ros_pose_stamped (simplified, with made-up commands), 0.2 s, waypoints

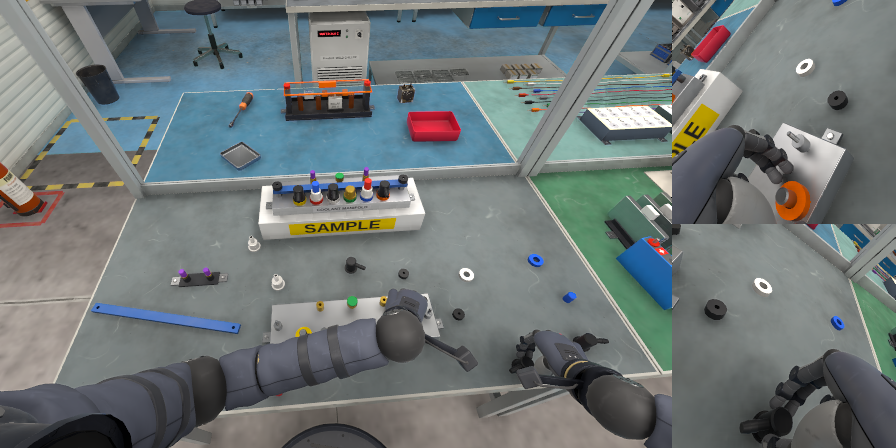R 351 -348 32, 0 0 -100, 100 -8 0, 22, tips 15 26 125, 24 63 125, 6 63 125, -10 40 66, -22 39 60. L 390 -107 43, 0 0 -100, -95 30 0, 44, tips 15 -17 124, 23 -78 125, 7 -75 125, -10 -41 60, -22 -40 55. Base. Camera 125 10 694, 62 8 -78, 14 -99 0
right_pose: {position: {x: 0.3506, y: -0.3478, z: 0.0317}, orientation: {x: 0.736, y: 0.677, z: -0.001, w: 0.002}}
right_gripper: {position: 0.0218}
right_thumb: {thumb_x: 0.0150, thumb_y: 0.0263, thumb_z: 0.1247}
right_index: {index_x: 0.0237, index_y: 0.0626, index_z: 0.1254}
right_middle: {middle_x: 0.0063, middle_y: 0.0634, middle_z: 0.1253}
right_ring: {ring_x: -0.0098, ring_y: 0.0402, ring_z: 0.0658}
right_little: {little_x: -0.0216, little_y: 0.0390, little_z: 0.0599}
left_pose: {position: {x: 0.3903, y: -0.1066, z: 0.0431}, orientation: {x: -0.591, y: 0.807, z: -0.001, w: 0.000}}
left_gripper: {position: 0.0444}
left_thumb: {thumb_x: 0.0147, thumb_y: -0.0168, thumb_z: 0.1245}
left_index: {index_x: 0.0233, index_y: -0.0776, index_z: 0.1254}
left_middle: {middle_x: 0.0065, middle_y: -0.0748, middle_z: 0.1248}
left_ring: {ring_x: -0.0102, ring_y: -0.0413, ring_z: 0.0604}
left_little: {little_x: -0.0218, little_y: -0.0403, little_z: 0.0546}
base: {forward: 0.0000, left: 0.0000, turn_left: 0.000}

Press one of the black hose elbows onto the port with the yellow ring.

right_pose: {position: {x: 0.3508, y: -0.3480, z: 0.0313}, orientation: {x: 0.736, y: 0.677, z: -0.001, w: 0.002}}
right_gripper: {position: 0.0037}
right_thumb: {thumb_x: 0.0170, thumb_y: 0.0493, thumb_z: 0.1177}
right_index: {index_x: 0.0227, index_y: 0.0556, index_z: 0.1224}
right_middle: {middle_x: 0.0053, middle_y: 0.0514, middle_z: 0.1213}
right_ring: {ring_x: -0.0098, ring_y: 0.0402, ring_z: 0.0638}
right_little: {little_x: -0.0206, little_y: 0.0391, little_z: 0.0579}
left_pose: {position: {x: 0.3906, y: -0.1067, z: 0.0426}, orientation: {x: -0.591, y: 0.807, z: 0.000, w: 0.000}}
left_gripper: {position: 0.0456}
left_thumb: {thumb_x: 0.0149, thumb_y: -0.0173, thumb_z: 0.1245}
left_index: {index_x: 0.0229, index_y: -0.0818, index_z: 0.1255}
left_middle: {middle_x: 0.0065, middle_y: -0.0752, middle_z: 0.1247}
left_ring: {ring_x: -0.0102, ring_y: -0.0423, ring_z: 0.0634}
left_little: {little_x: -0.0218, little_y: -0.0404, little_z: 0.0576}
